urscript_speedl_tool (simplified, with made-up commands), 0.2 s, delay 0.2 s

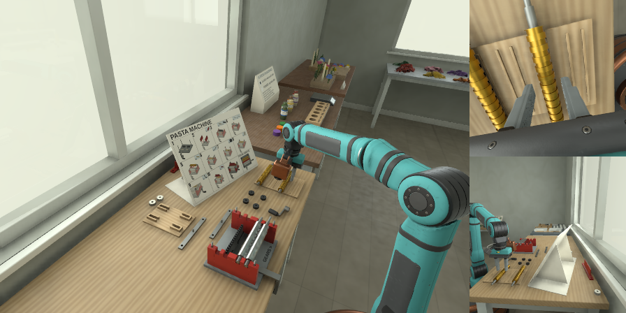R 272 693 974, 0 100 0, 89 0 -45, 38. Base. Camera 740, 3 53 85, 100 -6 0

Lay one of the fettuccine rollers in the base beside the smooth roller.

speedl(in_tool([0.003, 0.003, 0.002, 0.00, 0.00, 0.00]), a=5)
rq_move(166)
set_base([0.000, 0.000, 0.00])
